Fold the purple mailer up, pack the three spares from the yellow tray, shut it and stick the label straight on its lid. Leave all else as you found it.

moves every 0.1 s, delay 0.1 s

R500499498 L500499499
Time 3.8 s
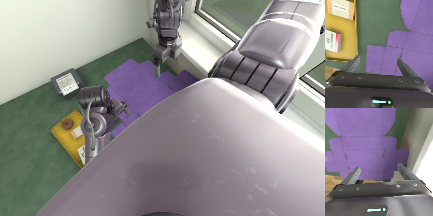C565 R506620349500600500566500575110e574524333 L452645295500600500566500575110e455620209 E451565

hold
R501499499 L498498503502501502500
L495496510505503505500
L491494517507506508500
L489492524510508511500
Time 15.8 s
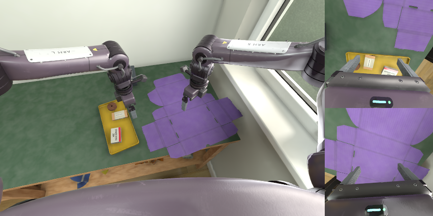C556 R544643345500600500577500564110e593547296 L469644342500600500536500407110e415546300 E499556

hold
hold
hold
hold
hold
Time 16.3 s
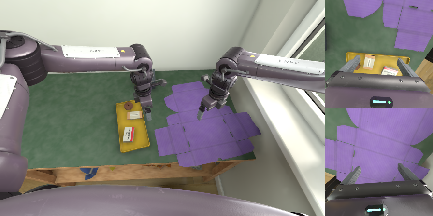C555 R557644339500600500583500555110e600547285 L482645345500600500525500403110e423547309 E506554

hold
R500518498 L499514498500500500480
R500537498 L499530498
R501545499 L499536498
R501542500 L499535499
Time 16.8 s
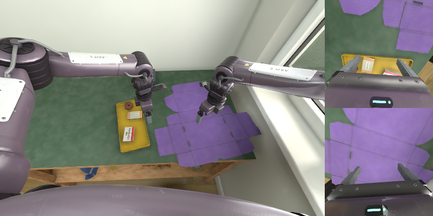C555 R557655339500600500583500555110e599552287 L482653345500600500525500403100e425550309 E506554

R500533498 L499531498
R499521498 L499525498
R500513498e492506505 L499517498
R500509499 L499509498e506504501
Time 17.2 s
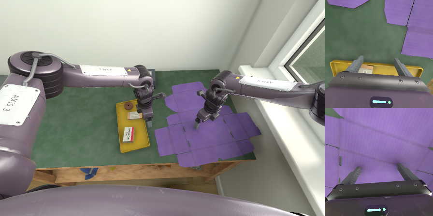C555 R557668339500600500583500555110e596560287 L482666344500600500525500403090e427558309 E506554

L499503500
hold
hold
hold
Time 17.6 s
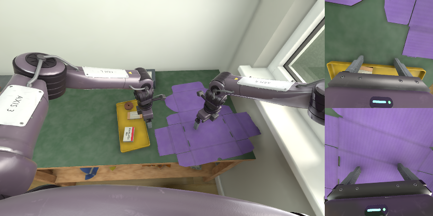C555 R557669339500600500583500555110e595560289 L482668345500600500525500403090e428559310 E506554

L500499499
hold
L498499499
L495499499
R497505499 L491500498
R493505499500501500500 L488500498
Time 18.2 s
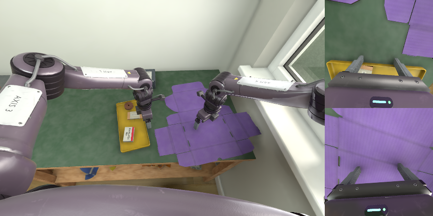C555 R557669339500600500584500555110e595560289 L480668344500600500525500403090e428559310 E506554

R486505499500503500500 L482500498
R478505498500505500500 L474499497
R472505498500506500500 L466499496
R467505497500507500500 L462500495
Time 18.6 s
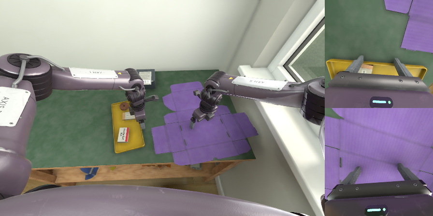C555 R551669340500600500586500550110e592561290 L471668343500600500525500403090e420559308 E506554

R499500500500500500500 L499500500
hold
hold
hold
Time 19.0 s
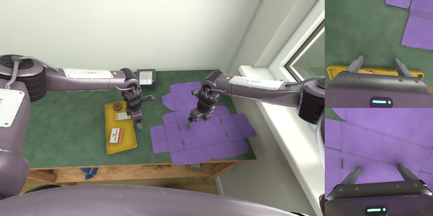C555 R549668340500600500587500550110e591561290 L469668343500600500525500403090e418558306 E506554

hold
hold
R500501498500498500500 L496499498
R500502498500497500500 L493499498
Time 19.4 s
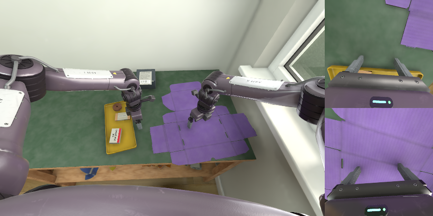C555 R550668340500600500587500550110e591561291 L469668343500600500525500403090e418558306 E506554

R496502498500499500500 L490500498
R491502499500501500500 L488500498
R485502499500503500500 L485500497
R482502499500504500500 L482499497
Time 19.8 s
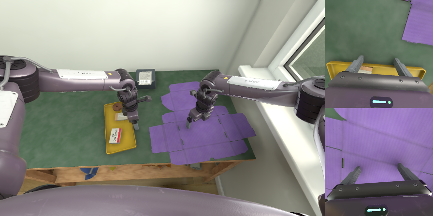C555 R547669340500600500587500550110e590561291 L464668342500600500525500403090e414558305 E506554

R481502498500504500500 L480500497e491496496
R482502498500504500500 L480500497
R482502498500504500500 L480500497
R482502498500504500500 L480499497
